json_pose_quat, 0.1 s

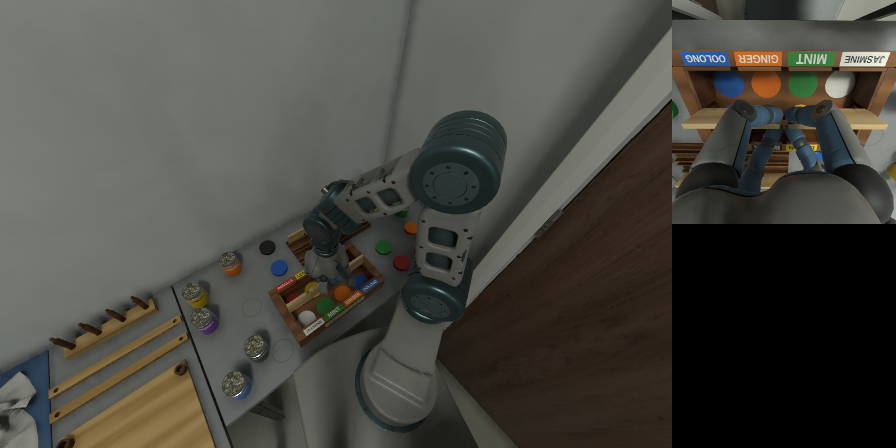R 355 53 89, 1 0 -100, 44 90 0, 11, tips 0 -15 156, 15 0 156, 0 15 156, -15 0 156. Base. Camera 13 139 760, 61 -20 -77, -31 -95 0
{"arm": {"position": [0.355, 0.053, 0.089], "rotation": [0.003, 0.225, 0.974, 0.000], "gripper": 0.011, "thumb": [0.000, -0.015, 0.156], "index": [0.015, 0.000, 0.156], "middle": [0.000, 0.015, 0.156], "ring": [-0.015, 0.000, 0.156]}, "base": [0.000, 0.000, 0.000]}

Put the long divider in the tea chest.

{"arm": {"position": [0.355, 0.053, 0.082], "gripper": 0.000, "thumb": [0.000, -0.005, 0.151], "index": [-0.001, 0.000, 0.147], "middle": [0.000, 0.000, 0.147], "ring": [0.001, 0.000, 0.147]}}
